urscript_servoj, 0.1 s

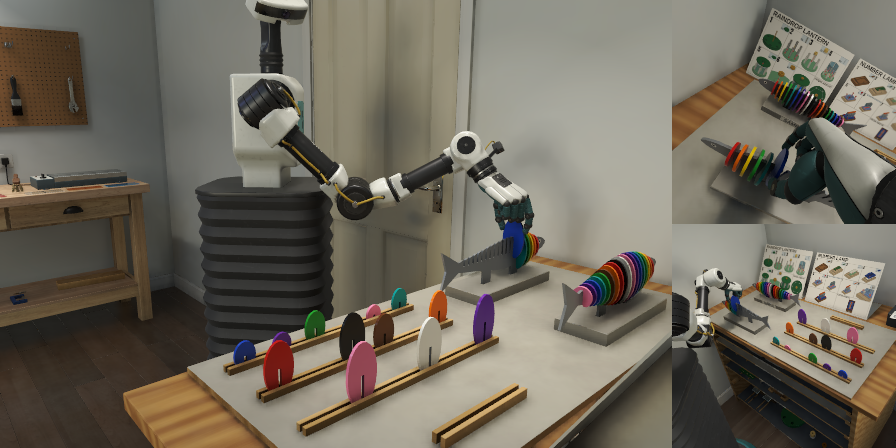R joints 38 -10 80 -28 -82 47, 627 -204 155, 17 15 -97, 71 -70 2, 30, tips 15 16 124, 15 76 125, 6 45 63, -10 42 56, -22 42 51. Torso joints 414. Base. Camera 351 -1474 439, -12 97 -22, 99 12 -1
servoj([0.6623, -0.1772, 1.4014, -0.4943, -1.4392, 0.8239])
rq_move(175)
set_thumb([0.015, 0.016, 0.124])
set_index([0.015, 0.076, 0.125])
set_middle([0.006, 0.045, 0.063])
set_ring([-0.010, 0.042, 0.056])
set_little([-0.022, 0.042, 0.051])
set_torso([0.414])
set_base([0.000, 0.000, 0.0000])

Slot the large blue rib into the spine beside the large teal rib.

servoj([0.6536, -0.1775, 1.3957, -0.4958, -1.4264, 0.8292])
rq_move(216)
set_thumb([0.016, 0.028, 0.122])
set_index([0.016, 0.065, 0.123])
set_ring([-0.011, 0.042, 0.056])
set_base([0.000, 0.000, -0.0002])
